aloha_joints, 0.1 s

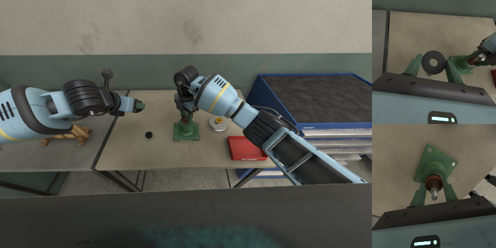R joints 81 4 -61 67 -122 104 104, 540 -21 116, -1 0 -100, -77 -64 0, 41. L joints 89 55 -76 124 -132 68 56, 525 192 219, 68 -21 -70, -30 -96 0, 57. Torso joints 491. Base. Head -2 50. Camera 127 -3 560, 64 -2 -77, -4 -100 0
[1.553, 0.957, -1.322, 2.158, -2.312, 1.180, 0.971, 0.52, 1.412, 0.067, -1.060, 1.176, -2.138, 1.817, 1.813, 0.37, 0.491, 0.000, 0.000, 0.000, -0.039, 0.872]

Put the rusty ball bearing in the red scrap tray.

[1.550, 0.958, -1.323, 2.160, -2.315, 1.179, 0.973, 0.44, 1.456, 0.091, -1.126, 1.190, -2.063, 1.784, 1.330, 0.26, 0.491, 0.000, 0.000, 0.000, -0.038, 0.872]
